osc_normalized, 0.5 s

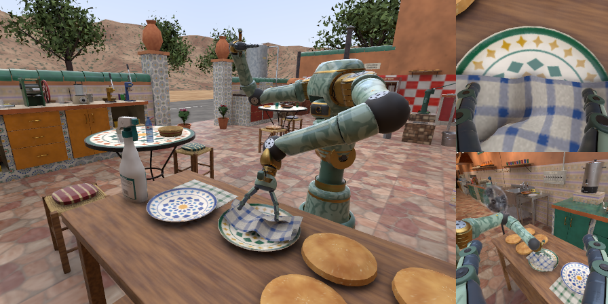R 368 -91 1307, -8 99 -7, 100 8 2, 83, tips 0 -50 96, 0 49 97. L 393 378 860, 34 47 -82, 81 -59 0, 83, tips 0 50 96, 0 -49 97. Camera 509 889 1167, -8 -96 -28, -100 8 0

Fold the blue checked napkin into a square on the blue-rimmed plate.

[0.000, 0.000, 0.000, 0.000, 0.000, 0.000, -1.00, 0.000, 0.000, 0.000, 0.000, 0.000, 0.000, -0.235, -0.112, 0.003, 0.196, 0.340, -0.030, -0.99, 0.000, 0.000, 0.000, 0.000, 0.000, 0.000]
